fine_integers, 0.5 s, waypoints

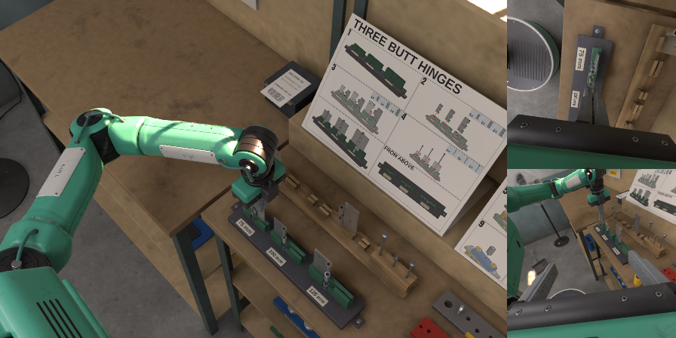R 374 -251 315, 22 90 -38, 96 -26 -5, 110. L 553 212 126, 0 0 -100, 100 5 0, 1. Base. Camera 174 -311 1227, 32 46 -83, 77 -64 -5
37379,-25128,31545,-17268,-12827,-11080,11000,55253,21241,12598,-21686,-22704,-31,57,0,0,0

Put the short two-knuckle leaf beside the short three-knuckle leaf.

37380,-25144,31537,-17268,-12836,-11087,11000,55248,21498,10199,-21729,-22755,-16,0,12,-102,-3
